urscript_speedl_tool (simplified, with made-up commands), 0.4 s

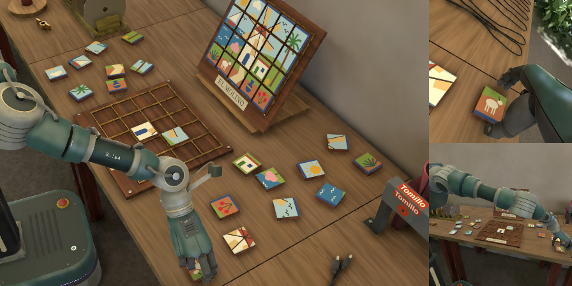R -27 994 622, 1 100 1, 46 1 -89, 72, tips 15 3 125, 24 90 126, 6 90 125, -10 40 66, -22 39 60. Base. Camera 1848, 0 71 71, 100 -1 0

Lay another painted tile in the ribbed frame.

speedl(in_tool([0.000, -0.003, 0.042, 0.00, 0.00, 0.01]), a=5)
rq_move(65)
set_thumb([0.000, 0.000, 0.000])
set_index([0.000, 0.000, 0.000])
set_middle([0.000, 0.000, 0.000])
set_ring([0.000, 0.000, 0.000])
set_little([0.000, 0.000, 0.000])
set_base([0.000, 0.000, 0.000])
